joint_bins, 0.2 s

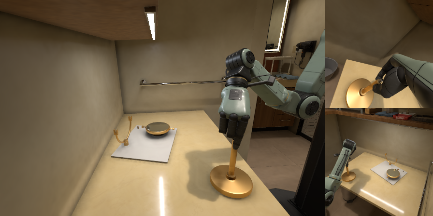R joints -1 17 111 30 -100 -40, 594 118 160, 2 2 -100, 60 80 3, 4, tips 20 39 149, 22 70 151, 8 53 77, -13 50 68. Torso joints 668. Base. Camera 886 499 426, -17 -93 -33, -98 19 -4

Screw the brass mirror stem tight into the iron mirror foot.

128 128 128 128 128 128 4 127 119 130 127 138 131 128 128 130 128 127 129 128 128 128 128
